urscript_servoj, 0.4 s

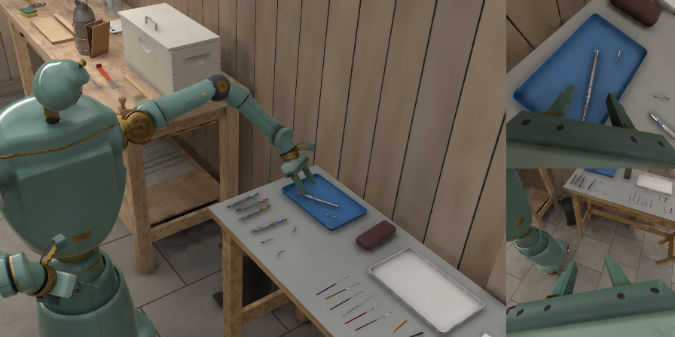R joints 105 19 -71 38 -107 130 -143, 607 -129 329, -22 64 -74, 84 51 18, 50. L joints 32 104 -80 71 -5 21 -71, 300 786 53, 52 25 -82, 45 -90 0, 60. Torso joints 287. Camera 1563 -346 1291, -67 47 -57, 56 83 2
servoj([1.8309, 0.3385, -1.2306, 0.6656, -1.8663, 2.2750, -2.4872]) # right
rq_move(139) # right
servoj([0.5555, 1.8138, -1.4001, 1.2352, -0.0918, 0.3670, -1.2339]) # left
rq_move(116) # left
set_torso([0.287])

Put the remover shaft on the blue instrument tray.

servoj([0.5465, 2.0502, -1.3868, 1.4311, -0.1009, 0.4124, -1.2021]) # left
rq_move(117) # left
